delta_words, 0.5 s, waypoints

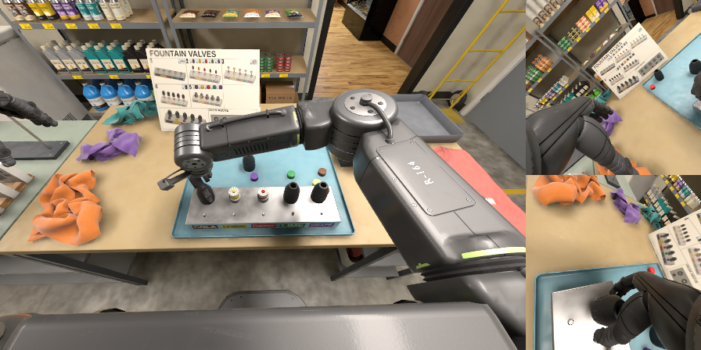R -163 444 273, 19 95 -23, -60 30 74, 56, tips 13 5 105, 20 73 106, 5 74 106, -8 34 52, -18 33 47. L -408 223 245, 0 100 0, 2 0 -100, 81, tips 13 10 103, 18 -89 104, 3 -89 105, -11 -90 102, -24 -88 86. Base. Head -1 53. Camera 531, 0 80 60, 100 0 0

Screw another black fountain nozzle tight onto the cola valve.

R away 1 ccw 70 close 1t500500500i500500500m500499500r500500503l500500503 L right 0 B500500500
